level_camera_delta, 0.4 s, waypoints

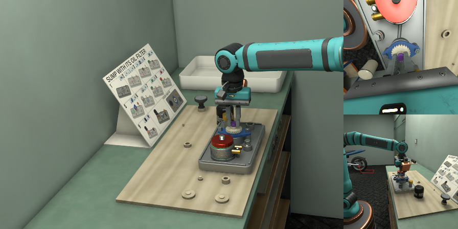R 142 678 1404, -1 100 1, -96 -1 29, 17. Camera 788, -4 41 91, 100 10 0

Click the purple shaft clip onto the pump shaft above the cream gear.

R499496501499500499483
